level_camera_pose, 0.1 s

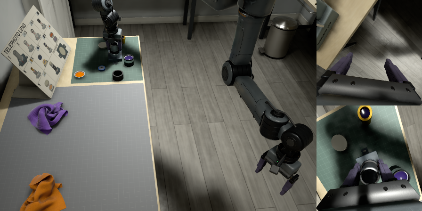R -208 947 1375, 2 98 21, 99 0 -10, 53. L 419 881 524, -8 99 -9, -59 3 81, 94. Base. Camera 1008, 3 71 70, 100 -4 0
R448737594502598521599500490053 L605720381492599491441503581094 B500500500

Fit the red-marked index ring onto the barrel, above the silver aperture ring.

R448737594502598521599500490043
